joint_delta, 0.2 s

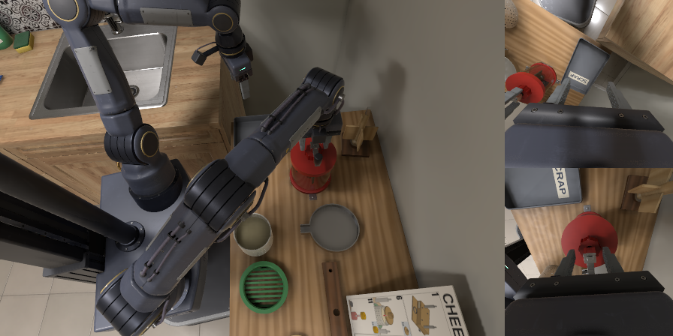R joints -34 61 3 49 -19 82 -40, 546 99 197, 0 0 -100, 98 -17 0, 52. L joints 64 10 73 100 -30 82 -153, 387 293 282, 0 1 -100, -23 97 1, 70. Torso joints 504. Base. Camera 373 -289 886, -1 46 -89, 97 -20 -11

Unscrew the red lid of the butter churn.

R501499500499500502498460
